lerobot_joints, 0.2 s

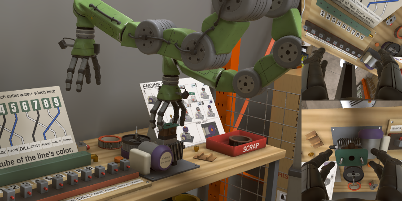R joints 6 -23 58 72 128 137 53, 445 -235 165, 0 0 -100, 34 94 0, 95, tips 19 -55 147, 18 55 147, -18 55 146, -18 -55 146. L joints -15 34 51 25 125 142 -122, 628 50 332, 0 0 -100, 14 -99 0, 126, tips 18 74 147, 18 -74 147, -18 -74 147, -18 74 147. Torso joints 847. Base. Camera -265 1408 635, 42 -88 -21, -90 -44 5
{"right_j1.pos": 5.8, "right_j2.pos": -22.6, "right_j3.pos": 58.1, "right_j4.pos": 71.6, "right_j5.pos": 128.4, "right_j6.pos": 136.9, "right_j7.pos": 52.6, "right_grip.pos": 75, "right_thumb_x.pos": 18.6, "right_thumb_y.pos": -55.4, "right_thumb_z.pos": 146.8, "right_index_x.pos": 18.4, "right_index_y.pos": 55.3, "right_index_z.pos": 146.6, "right_middle_x.pos": -18.4, "right_middle_y.pos": 55.1, "right_middle_z.pos": 146.4, "right_ring_x.pos": -18.4, "right_ring_y.pos": -55.2, "right_ring_z.pos": 146.4, "left_j1.pos": -15.1, "left_j2.pos": 34.0, "left_j3.pos": 50.8, "left_j4.pos": 25.3, "left_j5.pos": 124.6, "left_j6.pos": 141.7, "left_j7.pos": -122.0, "left_grip.pos": 100, "left_thumb_x.pos": 18.4, "left_thumb_y.pos": 74.0, "left_thumb_z.pos": 146.6, "left_index_x.pos": 18.4, "left_index_y.pos": -74.1, "left_index_z.pos": 146.5, "left_middle_x.pos": -18.4, "left_middle_y.pos": -74.1, "left_middle_z.pos": 146.5, "left_ring_x.pos": -18.4, "left_ring_y.pos": 74.1, "left_ring_z.pos": 146.5, "t1.pos": 847.5, "forward.pos": 0.0, "left.pos": 0.0, "turn_left.pos": 0.0}

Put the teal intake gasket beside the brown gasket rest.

{"right_j1.pos": 5.8, "right_j2.pos": -22.6, "right_j3.pos": 57.8, "right_j4.pos": 71.9, "right_j5.pos": 128.7, "right_j6.pos": 136.4, "right_j7.pos": 52.9, "right_grip.pos": 75, "right_thumb_x.pos": 18.6, "right_thumb_y.pos": -55.4, "right_thumb_z.pos": 146.2, "right_index_x.pos": 18.4, "right_index_y.pos": 55.4, "right_index_z.pos": 146.1, "right_middle_x.pos": -18.4, "right_middle_y.pos": 55.4, "right_middle_z.pos": 146.3, "right_ring_x.pos": -18.4, "right_ring_y.pos": -55.5, "right_ring_z.pos": 146.3, "left_j1.pos": -15.1, "left_j2.pos": 33.9, "left_j3.pos": 50.8, "left_j4.pos": 25.2, "left_j5.pos": 124.5, "left_j6.pos": 141.7, "left_j7.pos": -122.0, "left_grip.pos": 100, "left_thumb_x.pos": 18.4, "left_thumb_y.pos": 74.0, "left_thumb_z.pos": 146.6, "left_index_x.pos": 18.4, "left_index_y.pos": -74.1, "left_index_z.pos": 146.5, "left_middle_x.pos": -18.4, "left_middle_y.pos": -74.1, "left_middle_z.pos": 146.5, "left_ring_x.pos": -18.4, "left_ring_y.pos": 74.1, "left_ring_z.pos": 146.5, "t1.pos": 847.5, "forward.pos": 0.1, "left.pos": 0.0, "turn_left.pos": 0.0}
